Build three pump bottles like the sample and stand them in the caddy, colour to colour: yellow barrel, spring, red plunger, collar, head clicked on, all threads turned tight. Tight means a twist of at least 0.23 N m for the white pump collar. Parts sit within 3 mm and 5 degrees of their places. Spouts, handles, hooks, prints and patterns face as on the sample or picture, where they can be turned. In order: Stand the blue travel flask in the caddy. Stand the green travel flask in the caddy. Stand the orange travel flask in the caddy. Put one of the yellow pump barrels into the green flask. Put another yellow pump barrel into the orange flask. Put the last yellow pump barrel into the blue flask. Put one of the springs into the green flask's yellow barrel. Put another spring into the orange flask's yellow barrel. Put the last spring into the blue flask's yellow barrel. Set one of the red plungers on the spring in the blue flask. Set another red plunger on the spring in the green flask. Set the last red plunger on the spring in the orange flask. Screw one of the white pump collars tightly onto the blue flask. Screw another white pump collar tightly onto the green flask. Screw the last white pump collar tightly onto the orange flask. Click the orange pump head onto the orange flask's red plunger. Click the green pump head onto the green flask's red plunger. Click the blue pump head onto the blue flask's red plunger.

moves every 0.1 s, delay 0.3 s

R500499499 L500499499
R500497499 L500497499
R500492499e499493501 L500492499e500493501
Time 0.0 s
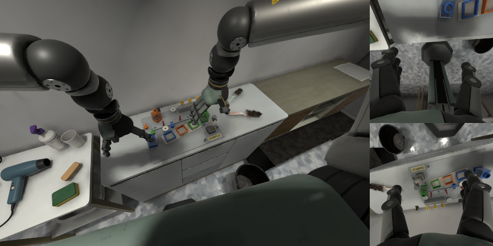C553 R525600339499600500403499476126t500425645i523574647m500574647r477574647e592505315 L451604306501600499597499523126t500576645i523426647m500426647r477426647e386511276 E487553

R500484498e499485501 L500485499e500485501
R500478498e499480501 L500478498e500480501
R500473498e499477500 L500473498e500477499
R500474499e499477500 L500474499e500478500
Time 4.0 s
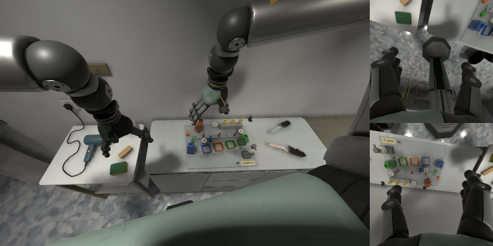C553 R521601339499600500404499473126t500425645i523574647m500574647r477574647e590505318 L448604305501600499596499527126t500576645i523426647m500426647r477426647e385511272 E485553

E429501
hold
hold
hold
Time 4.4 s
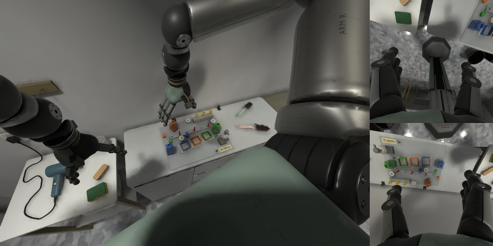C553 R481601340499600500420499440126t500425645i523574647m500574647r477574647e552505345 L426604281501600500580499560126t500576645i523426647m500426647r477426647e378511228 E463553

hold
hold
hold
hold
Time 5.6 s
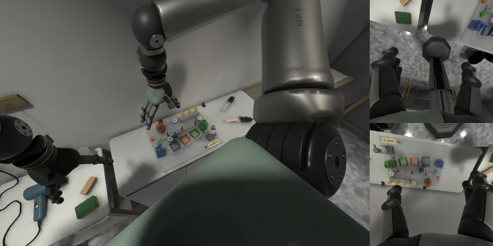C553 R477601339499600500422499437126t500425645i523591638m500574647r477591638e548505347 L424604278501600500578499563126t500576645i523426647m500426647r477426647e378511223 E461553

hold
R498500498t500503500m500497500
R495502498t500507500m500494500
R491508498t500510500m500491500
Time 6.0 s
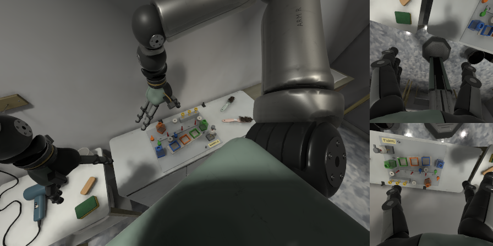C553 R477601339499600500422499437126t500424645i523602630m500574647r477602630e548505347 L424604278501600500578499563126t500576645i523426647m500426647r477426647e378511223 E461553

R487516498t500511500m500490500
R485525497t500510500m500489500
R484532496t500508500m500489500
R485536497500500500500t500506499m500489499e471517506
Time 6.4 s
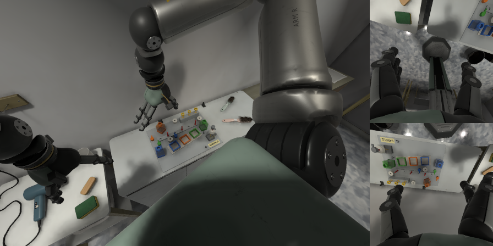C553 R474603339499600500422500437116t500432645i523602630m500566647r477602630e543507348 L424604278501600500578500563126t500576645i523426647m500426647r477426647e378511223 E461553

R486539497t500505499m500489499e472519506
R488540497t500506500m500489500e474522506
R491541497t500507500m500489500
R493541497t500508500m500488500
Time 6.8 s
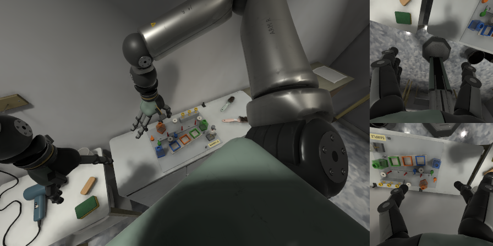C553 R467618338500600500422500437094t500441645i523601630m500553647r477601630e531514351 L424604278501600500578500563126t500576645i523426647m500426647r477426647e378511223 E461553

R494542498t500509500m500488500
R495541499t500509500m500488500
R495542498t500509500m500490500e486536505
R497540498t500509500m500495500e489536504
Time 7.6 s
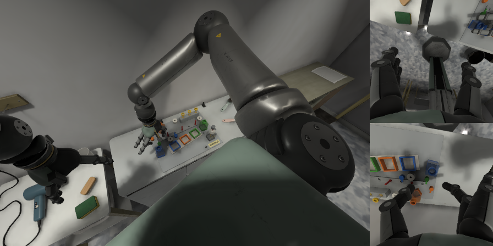C553 R461655337500600500422500437055t500457645i523601630m500530647r477601630e517540355 L424604278501600500578499563126t500576645i523426647m500426647r477426647e378511223 E461553

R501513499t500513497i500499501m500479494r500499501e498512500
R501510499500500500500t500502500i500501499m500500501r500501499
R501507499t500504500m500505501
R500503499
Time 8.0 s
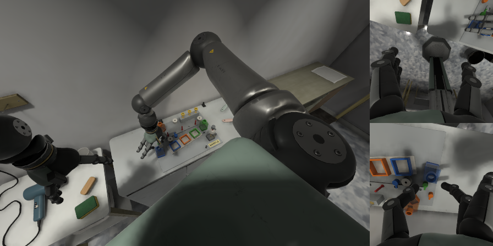C553 R460665337500600500422500437043t500465645i523601630m500526646r477601630e517549355 L424604278501600500578499563126t500576645i523426647m500426647r477426647e378511223 E461553

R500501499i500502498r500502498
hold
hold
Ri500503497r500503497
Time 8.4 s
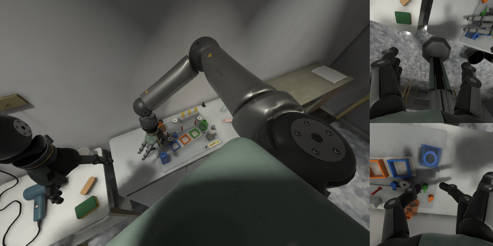C553 R460668337500600500422500437040t500470645i523601631m500527646r477601631e516550355 L424604278501600500578499563126t500576645i523426647m500426647r477426647e378511223 E461553

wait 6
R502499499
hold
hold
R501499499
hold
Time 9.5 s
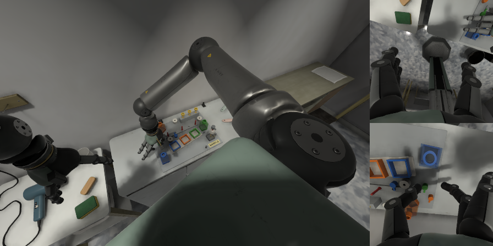C553 R461668337500600500422500437040t500470645i523601631m500528646r477601631e516550355 L424604278501600500578499563126t500576645i523426647m500426647r477426647e378511223 E461553

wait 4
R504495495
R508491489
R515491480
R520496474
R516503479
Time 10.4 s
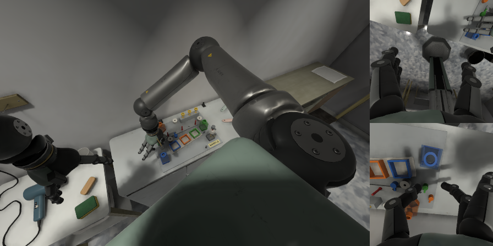C553 R462667335500600500422500437040t500470645i523601631m500528646r477601631e517549355 L424604278501600500578499563126t500576645i523426647m500426647r477426647e378511223 E461553

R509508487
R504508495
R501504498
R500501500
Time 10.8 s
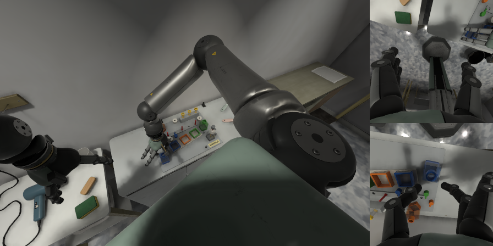C553 R468667327500600500422500437040t500470645i523601631m500528646r477601631e519551356 L424604278501600500578499563126t500576645i523426647m500426647r477426647e378511223 E461553

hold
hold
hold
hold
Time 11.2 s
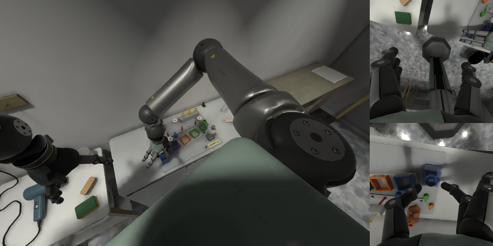C553 R468668326500600500422500437040t500470645i523601631m500528646r477601631e519551356 L424604278501600500578499563126t500576645i523426647m500426647r477426647e378511223 E461553

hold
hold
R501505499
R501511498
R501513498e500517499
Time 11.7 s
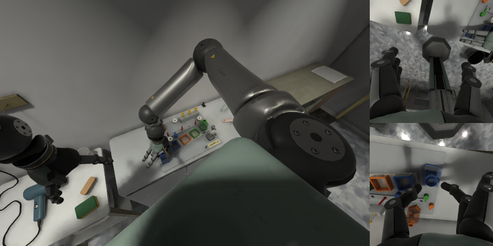C553 R468669326500600500422500437040t500470645i523601631m500528646r477601631e519551356 L424604278501600500578499563126t500576645i523426647m500426647r477426647e378511223 E461553

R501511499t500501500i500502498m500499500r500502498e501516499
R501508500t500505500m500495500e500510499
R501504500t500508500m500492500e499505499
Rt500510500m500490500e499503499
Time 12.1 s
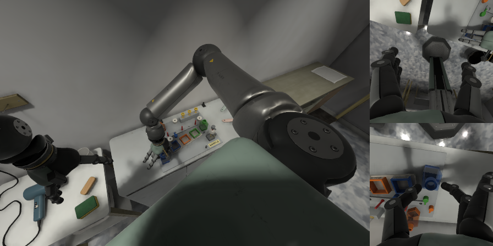C553 R469674326500600500422500437040t500470645i523601631m500528646r477601631e519557356 L424604278501600500578499563126t500576645i523426647m500426647r477426647e378511223 E461553

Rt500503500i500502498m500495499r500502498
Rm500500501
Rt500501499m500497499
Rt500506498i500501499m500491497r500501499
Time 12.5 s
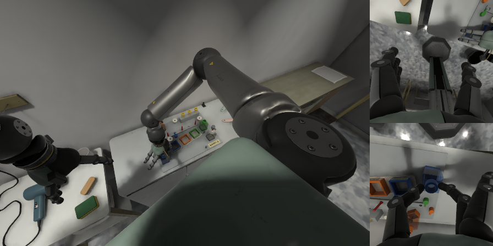C553 R469675326500600500422500437025t500477645i523600632m500520646r477600632e519558356 L424604278501600500578499563126t500576645i523426647m500426647r477426647e378511223 E461553

Rt500510497i500498502m500484494r500498502
Rt500511497i500495504m500485494r500495504
Ri500494505m500486495r500494505
Ri500494505r500494505
Ri500495504r500495504
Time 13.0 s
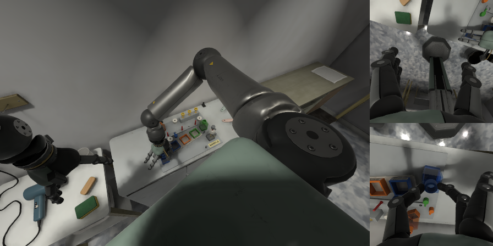C553 R469675326500600500422500437022t500478644i523598634m500518646r477598634e519558356 L424604278501600500578499563126t500576645i523426647m500426647r477426647e378511223 E461553

R500498499i500496503r500496503
R501493499
R502486501500499500500
R506475507500497500500
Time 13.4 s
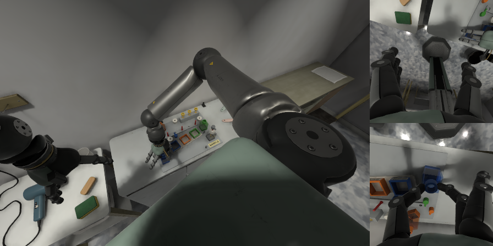C553 R469675326500600500422500437022t500479644i523591639m500518646r477591639e519558356 L424604278501600500578499563126t500576645i523426647m500426647r477426647e378511223 E461553

R512468516500495500500
R520471528500492500500
R526480536500490500500
R527491536500490500500e538495504
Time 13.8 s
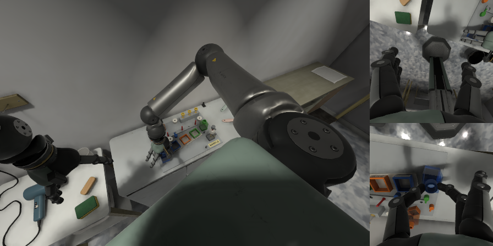C553 R471665330500600500425500434022t500479644i523590640m500518646r477590640e525551358 L424604278501600500578499563126t500576645i523426647m500426647r477426647e378511223 E461553

R523499531500491500500e531503502
R514506520500494499500e515505501
R507509509500497499500
R501505502501499500500
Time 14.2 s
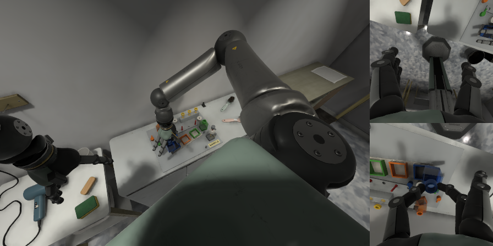C553 R480661343500600500434500425022t500479644i523590640m500518646r477590640e541548359 L424605278501600500578499563126t500576645i523426647m500426647r477426647e378512223 E461553

R500503499
hold
R501500499
hold
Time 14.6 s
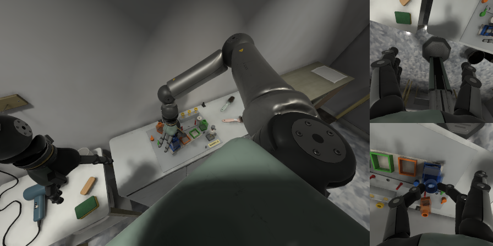C553 R483663348500600500438500422022t500479644i523590640m500518646r477590640e543549359 L424604278501600500578499563126t500576645i523426647m500426647r477426647e378511223 E461553

hold
hold
hold
hold
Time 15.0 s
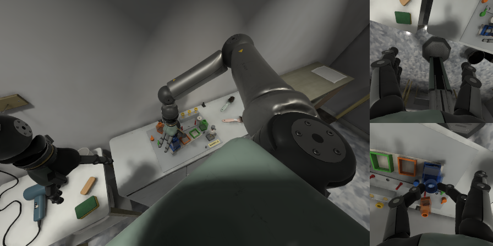C553 R483664348500600500437500422022t500479644i523590640m500518646r477590640e542550359 L424604278501600500578499563126t500576645i523426647m500426647r477426647e378511223 E461553

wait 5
R500501499
R500503500
R500504500
R500504499
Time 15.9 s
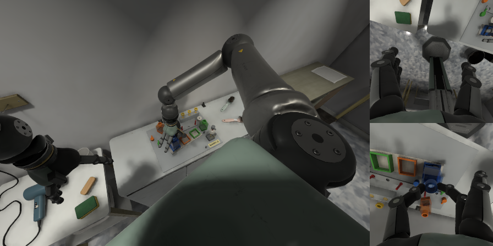C553 R483664348500600500437500422022t500479644i523590640m500518646r477590640e542550359 L424604278501600500578499563126t500576645i523426647m500426647r477426647e378511223 E461553

R501504499
R501504499
R500504499
R500504499
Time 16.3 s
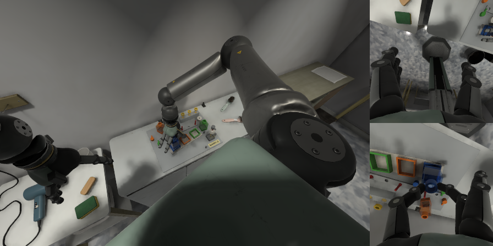C553 R483666348500600500437500422022t500479644i523590640m500518646r477590640e542551359 L424604278501600500578499563126t500576645i523426647m500426647r477426647e378511223 E461553

R501504499
R501504499
R501504499
R500504499
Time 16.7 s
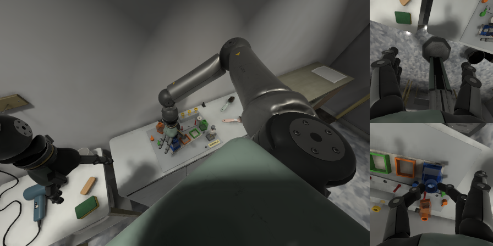C553 R483669348500600500437500422022t500479644i523590640m500518646r477590640e541552359 L424604278501600500578499563126t500576645i523426647m500426647r477426647e378511223 E461553

R500505499
R500505499
R500504499
R501503498
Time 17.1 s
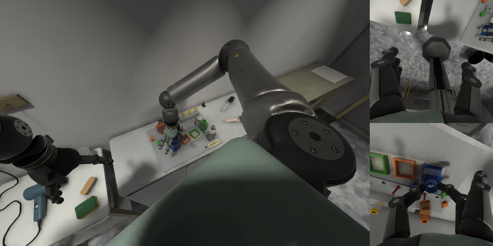C553 R483671348500600500437500422022t500479644i523590640m500518646r477590640e541554359 L424604278501600500578499563126t500576645i523426647m500426647r477426647e378511223 E461553

R501501498
hold
hold
Rt500507498m500490497
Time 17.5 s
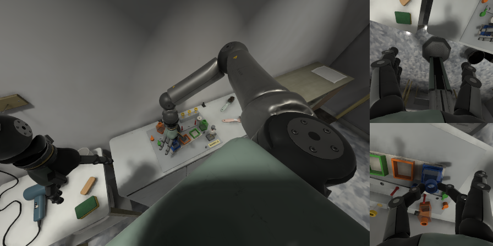C553 R483672348500600500437500422022t500479644i523590640m500519646r477590640e540555359 L424604278501600500578499563126t500576645i523426647m500426647r477426647e378511223 E461553

R500499499t500503499m500496499
Rt500499500m500501500
hold
R501499499t500499500
Rt500499500m500501500
R500498499t500497500m500503500
R500497499t500493500i500504497m500507500r500504497
R500491499i500508494r500508494
R503483501i500508493r500508493
